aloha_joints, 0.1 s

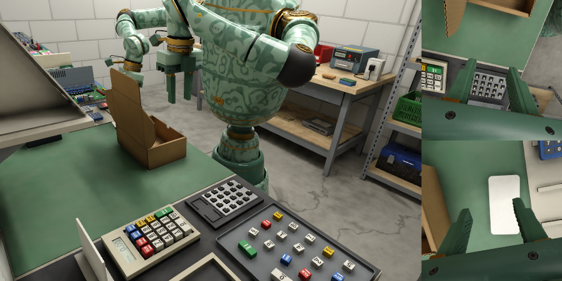R joints 86 53 -97 126 85 -91 104, 439 -210 99, 29 0 -96, 1 -100 0, 53. L joints 87 38 -66 107 140 -139 30, 461 171 240, 0 -1 -100, -100 0 0, 40. Torso joints 322. Base. Camera 889 765 504, -60 -65 -47, -75 66 5
[1.511, 0.667, -1.154, 1.874, 2.438, -2.419, 0.517, 0.36, 1.508, 0.931, -1.698, 2.195, 1.485, -1.593, 1.812, 0.48, 0.322, 0.000, 0.000, 0.000]

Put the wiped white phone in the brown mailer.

[1.512, 0.666, -1.154, 1.874, 2.439, -2.419, 0.519, 0.36, 1.502, 0.935, -1.700, 2.197, 1.476, -1.591, 1.821, 0.62, 0.322, 0.000, 0.000, 0.000]
